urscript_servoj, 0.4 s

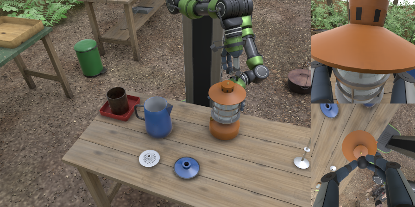R joints -49 35 73 -8 -76 -165, 502 243 362, -10 -7 -99, -83 -55 12, 18, tips 0 -20 144, 12 14 146, -12 16 146. L joints 32 -7 62 90 -83 -31, 498 241 184, 97 -21 -9, -21 -98 0, 126, tips 0 75 145, 12 -74 146, -12 -74 147. Torso joints 824. Base. Camera 1415 343 1002, -67 -33 -66, -35 93 -11
servoj([-0.8515, 0.6118, 1.2813, -0.1479, -1.3344, -2.8853]) # right
rq_move(219) # right
set_thumb([0.000, -0.020, 0.144]) # right
set_index([0.012, 0.014, 0.146]) # right
set_middle([-0.012, 0.016, 0.146]) # right
servoj([0.5615, -0.1201, 1.0876, 1.5708, -1.4540, -0.5451]) # left
rq_move(0) # left
set_thumb([0.000, 0.075, 0.145]) # left
set_index([0.012, -0.074, 0.146]) # left
set_middle([-0.012, -0.074, 0.147]) # left
set_torso([0.824])
set_base([0.000, 0.000, 0.0000])

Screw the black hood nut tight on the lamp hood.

servoj([-0.8480, 0.5887, 1.2177, -0.1497, -1.2483, -2.8754]) # right
rq_move(249) # right
set_thumb([0.000, -0.005, 0.138]) # right
set_index([0.012, 0.006, 0.143]) # right
set_middle([-0.012, -0.001, 0.139]) # right
rq_move(1) # left
set_middle([-0.012, -0.074, 0.146]) # left
set_base([0.000, 0.000, -0.0001])
